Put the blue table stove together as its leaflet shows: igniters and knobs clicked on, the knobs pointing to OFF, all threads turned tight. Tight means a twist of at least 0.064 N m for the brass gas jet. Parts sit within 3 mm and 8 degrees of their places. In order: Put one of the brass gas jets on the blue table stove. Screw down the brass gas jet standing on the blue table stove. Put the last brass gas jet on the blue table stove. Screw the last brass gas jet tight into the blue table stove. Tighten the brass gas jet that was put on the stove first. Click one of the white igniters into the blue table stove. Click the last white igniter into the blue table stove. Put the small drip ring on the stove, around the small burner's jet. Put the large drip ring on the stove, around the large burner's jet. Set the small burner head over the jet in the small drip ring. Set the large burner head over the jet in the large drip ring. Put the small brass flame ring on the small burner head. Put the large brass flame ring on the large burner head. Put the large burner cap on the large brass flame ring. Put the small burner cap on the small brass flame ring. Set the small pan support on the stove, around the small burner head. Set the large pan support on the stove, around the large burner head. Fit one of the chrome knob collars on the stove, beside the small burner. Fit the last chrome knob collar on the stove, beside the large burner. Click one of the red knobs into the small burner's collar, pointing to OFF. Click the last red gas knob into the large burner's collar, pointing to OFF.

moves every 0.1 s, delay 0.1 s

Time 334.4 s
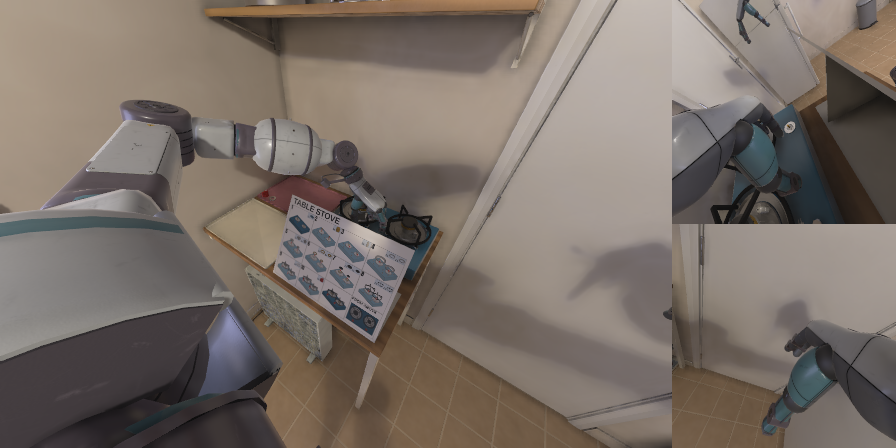C542 R661610291500600501570500571119t521486652i530630654m506630654e647555155 L523632397504600504411501545051t524491653i521393654m509446593e401544367 E545542

L467500520499482501500
L467499520499482501500
L468500519499481501500
L468500518499481501500
L469500518499481500500
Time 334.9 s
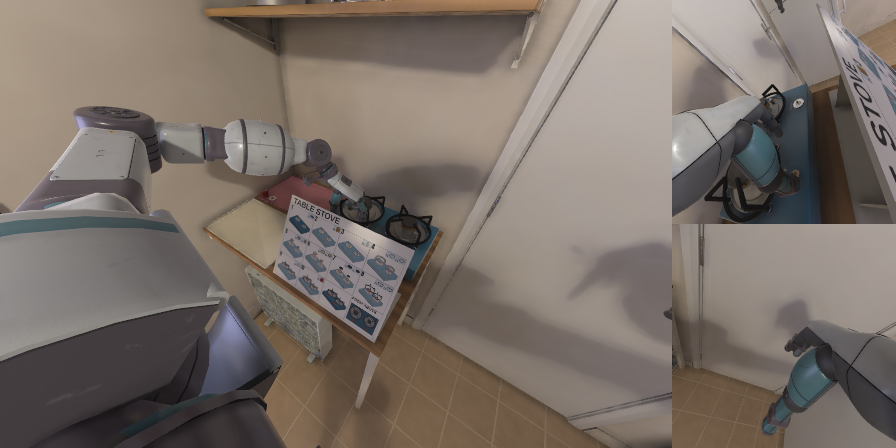C542 R661610291500600500570500571119t521486652i530630654m506630654e647555155 L508632406501600503401500516052t521491653i521393654m509446593e389545360 E545542

L469500518499481501500
L470500518499481501500
L470500519499481501500
L470501519499481501500
L470500518499481501500
